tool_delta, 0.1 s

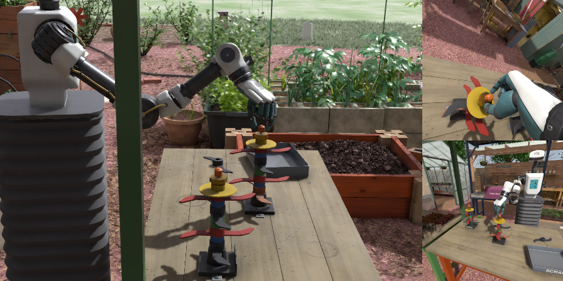R 154 525 1764, 0 100 0, 87 0 -49, 15, tips 15 25 125, 15 68 125, 6 43 74, -10 40 66, -21 39 60. Base. Camera 788, 0 31 95, 100 -1 0

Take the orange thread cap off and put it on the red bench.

R500500505500500500492t500506500i500496500m500500500r499500500l501500500 B500500500
